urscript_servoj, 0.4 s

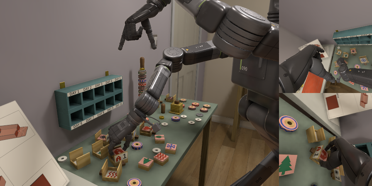R joints 83 -2 -116 56 52 -49 54, 622 21 49, 13 -29 -95, 92 40 0, 24, tips 15 19 124, 16 73 125, 6 45 63, -10 43 56, -22 42 51. L joints 102 13 -64 81 61 -103 59, 541 22 449, 0 0 -100, -100 0 0, 72, tips 15 12 123, 15 -105 124, 6 -43 74, -10 -40 66, -21 -39 59. Torso joints 308. Base. Camera 641 731 499, -14 -95 -29, -99 15 -1
servoj([1.4530, -0.0272, -2.0300, 0.9703, 0.8993, -0.8538, 0.9487]) # right
rq_move(190) # right
set_thumb([0.015, 0.019, 0.124]) # right
set_index([0.016, 0.073, 0.125]) # right
set_middle([0.006, 0.045, 0.063]) # right
set_ring([-0.010, 0.043, 0.056]) # right
set_little([-0.022, 0.042, 0.051]) # right
servoj([1.7834, 0.2288, -1.1163, 1.4163, 1.0589, -1.8052, 1.0219]) # left
rq_move(65) # left
set_thumb([0.015, 0.012, 0.123]) # left
set_index([0.015, -0.105, 0.124]) # left
set_middle([0.006, -0.043, 0.074]) # left
set_ring([-0.010, -0.040, 0.066]) # left
set_little([-0.021, -0.039, 0.059]) # left
set_torso([0.308])
set_base([0.000, 0.000, 0.0000])

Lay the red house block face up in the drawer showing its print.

servoj([1.3953, -0.0277, -1.9769, 0.9337, 0.8369, -0.8550, 0.9267]) # right
rq_move(230) # right
set_thumb([0.016, 0.034, 0.121]) # right
set_index([0.016, 0.060, 0.122]) # right
set_little([-0.021, 0.041, 0.051]) # right
servoj([1.7863, 0.2284, -1.1149, 1.4152, 1.0601, -1.8070, 1.0212]) # left
set_index([0.016, -0.106, 0.124]) # left
set_torso([0.307])
set_base([0.000, 0.000, 0.0002])
